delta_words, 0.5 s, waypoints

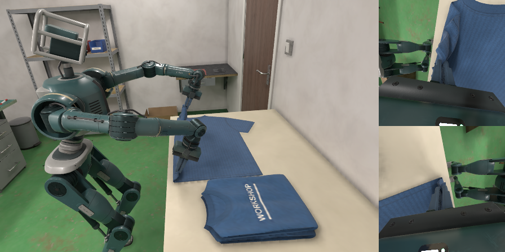R -79 604 813, -41 91 -3, -91 -41 -4, 5. L -47 515 1317, -41 91 0, 91 41 3, 4. Base. Camera 1467, -2 44 90, 100 6 0

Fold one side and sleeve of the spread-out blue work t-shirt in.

R left 14 tipaway 0 open 2 L left 19 ccw 1 open 2 B515503495
